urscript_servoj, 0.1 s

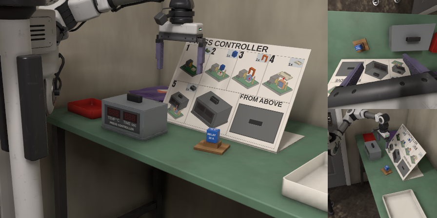R joints -43 111 68 106 63 103 102, 652 -113 204, 0 0 -100, -13 99 0, 110. Torso joints 505. Base. Camera -283 -717 394, 79 55 -27, 58 -81 4
servoj([-0.7564, 1.9443, 1.1907, 1.8504, 1.0984, 1.7995, 1.7854])
rq_move(0)
set_torso([0.505])
set_base([0.000, 0.000, 0.0000])

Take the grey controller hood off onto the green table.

servoj([-0.8414, 1.9712, 1.1900, 1.8896, 1.0662, 1.7718, 1.5588])
rq_move(93)
